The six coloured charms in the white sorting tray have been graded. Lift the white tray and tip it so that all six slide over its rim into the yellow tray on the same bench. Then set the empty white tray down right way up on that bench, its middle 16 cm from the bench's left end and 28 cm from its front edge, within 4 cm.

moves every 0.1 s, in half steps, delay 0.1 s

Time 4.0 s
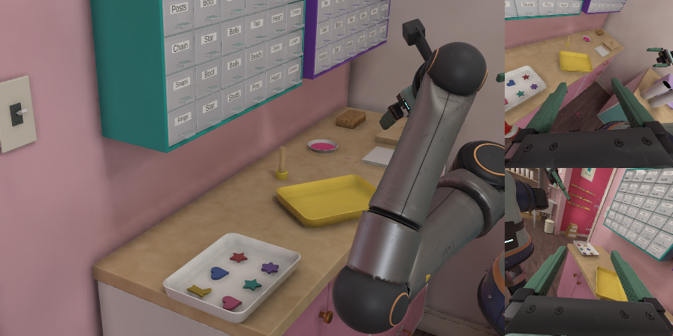C523 R639590570412507452452476584080e736605546 L562575484503550587588458522080e535605404

hold
L496500501498502501500
L488500504496502505500
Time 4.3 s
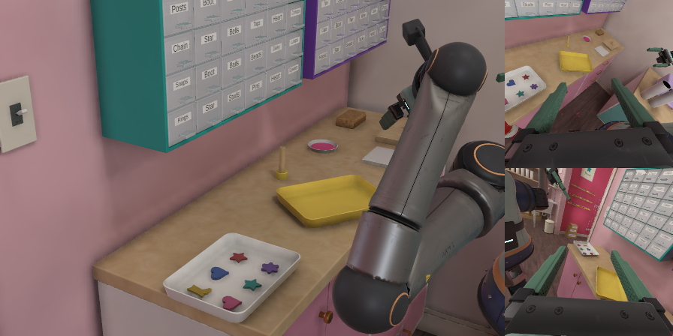C523 R639590570412507452452476584080e736605546 L562575484503550586588458521080e535605404

L481502505493504510500
L474504505489508516500
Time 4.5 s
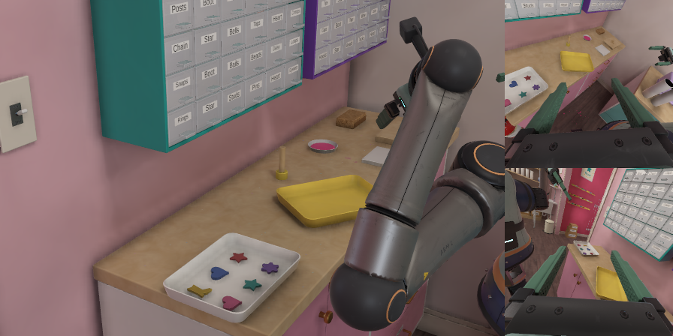C523 R639590570412507452452476584080e736605546 L560575485502553585590462521080e534604405

L464508505486510518500
L455512507484512522500
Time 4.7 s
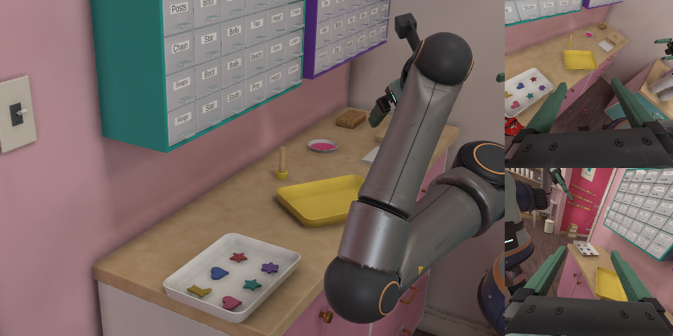C523 R639590570412507452452476584080e736605546 L556576485502557582593469519080e532602407

L452516506481514525500
L451520505479516526500
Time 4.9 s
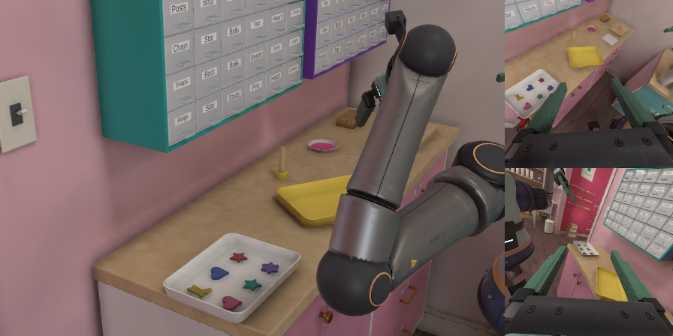C523 R639590570412507452452476584080e736605546 L551577486501563578596479516080e530601409

L451526502481516525500
L450532500481516525500e504498495
